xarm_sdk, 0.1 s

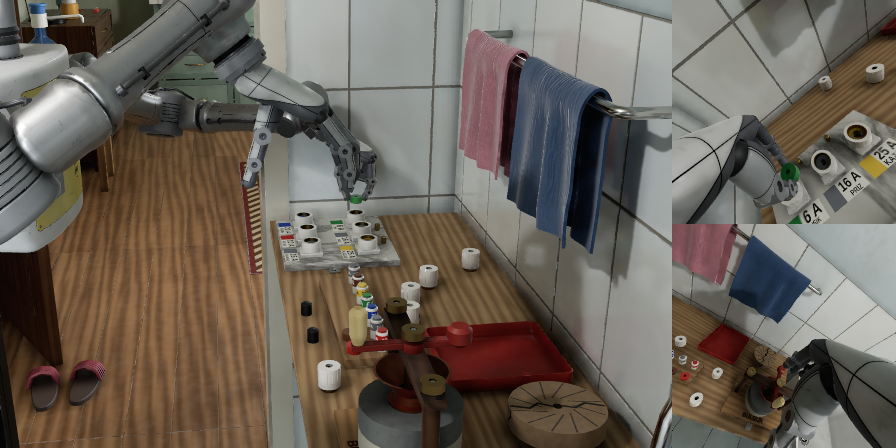R 536 -288 1169, 0 0 -100, 100 0 0, 104, tips 9 -10 133, 25 112 135, 7 113 135, -11 113 131. L 596 516 878, 0 -1 -100, -100 -7 0, 11, tips 15 -31 134, 16 -68 135, 7 -49 68, -12 -47 60. Base. Camera 625 -1321 1492, -4 94 -35, 100 4 0
right.set_servo_cartesian([536.1, -288.4, 1168.6, -179.9, -0.1, 90.0])
right.set_gripper_position(850)
right.move_thumb(8.8, -9.9, 133.1)
right.move_index(24.9, 112.2, 134.9)
right.move_middle(6.5, 112.7, 135.3)
right.move_ring(-11.4, 113.1, 131.3)
left.set_servo_cartesian([595.8, 516.1, 877.5, 179.9, -0.3, -86.1])
left.set_gripper_position(91)
left.move_thumb(15.3, -31.0, 134.1)
left.move_index(16.4, -67.8, 135.2)
left.move_middle(7.4, -48.7, 68.1)
left.move_ring(-11.6, -47.1, 59.9)
base.move(0.0, 0.0, 0.0)

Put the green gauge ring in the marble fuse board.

right.set_servo_cartesian([536.3, -288.3, 1168.5, -179.9, 0.0, 90.0])
left.set_servo_cartesian([595.8, 542.8, 864.3, 179.8, 0.2, -83.6])
left.set_gripper_position(0)
left.move_thumb(15.3, -41.9, 131.1)
left.move_index(18.1, -57.8, 132.0)
left.move_middle(7.3, -48.8, 68.1)
left.move_ring(-11.6, -47.2, 59.9)
base.move(0.0, -0.1, 0.0)
